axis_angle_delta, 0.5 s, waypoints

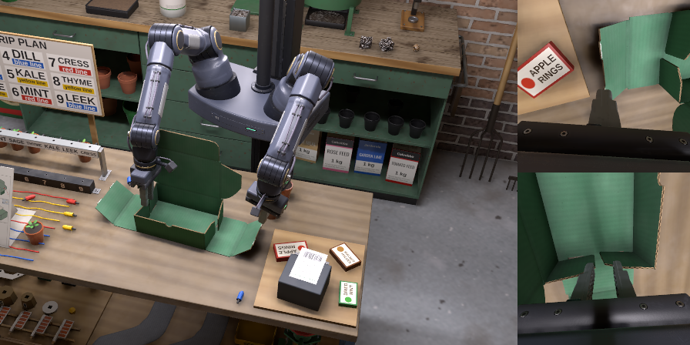R 631 -60 899, 12 3 -99, 98 16 13, 26. L 557 299 925, -13 -16 -98, -2 -99 16, 0. Base. Camera 1687 819 2160, -69 -33 -65, -46 89 4

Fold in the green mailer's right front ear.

right position: -0.2 -0.2 -0.9; rotation: -0.36 0.93 -0.07 0.9; gripper: 2.7
left position: -1.3 1.2 -6.5; rotation: -0.29 0.20 0.93 11.3
base: 0.0 0.0 0.0
